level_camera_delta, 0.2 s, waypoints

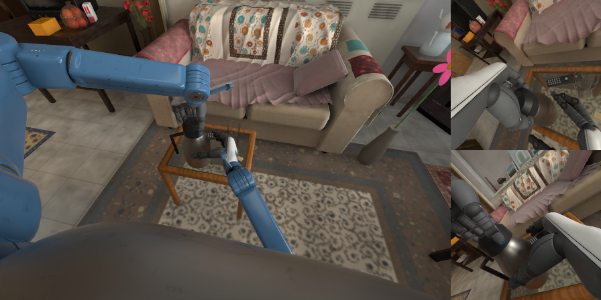R -86 613 554, -82 31 49, 51 1 86, 136, tips 21 -15 175, 30 147 177, 6 149 178, -18 150 173, -40 147 146. L -116 528 590, 4 100 -5, 49 -6 -87, 79, tips 8 -18 175, 32 -113 178, 8 -123 179, -18 -121 172, -39 -115 155. Camera 763, 0 76 65, 100 0 0

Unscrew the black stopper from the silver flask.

R500500500t500500500i500501500m500500500r500500500l500500500 L496497505498500499485t503470495i499514498m499516498r500503500l500500500
